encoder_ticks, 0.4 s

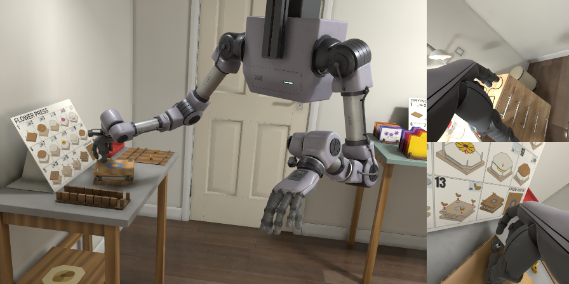R joints 0 36 81 0 -89 100, 367 -628 52, 1 0 -100, -21 -98 0, 21, tips 16 21 108, 23 70 109, 5 43 74, -11 40 66, -27 37 59. L joints -14 11 133 0 -69 0, 419 324 179, 23 18 -96, -97 9 -22, 96, tips 15 12 123, 26 -105 124, 5 -106 125, -16 -106 122, -40 -102 103. Torso joints 545. Base. Camera 1123 786 606, -68 -68 -28, -72 69 6
2053,2461,2972,2049,1040,3182,21,16,21,108,23,70,109,5,43,74,-11,40,66,-27,37,59,1887,2174,3566,2044,1263,2048,96,15,12,123,26,-105,124,5,-106,125,-16,-106,122,-40,-102,103,545,0,0,2048

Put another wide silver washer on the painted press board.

1980,2534,3040,2161,960,3230,19,16,23,108,23,70,109,5,43,74,-11,40,66,-27,38,59,1886,2175,3567,2044,1264,2048,96,15,12,123,26,-105,124,5,-106,125,-16,-106,122,-40,-102,103,545,0,0,2048
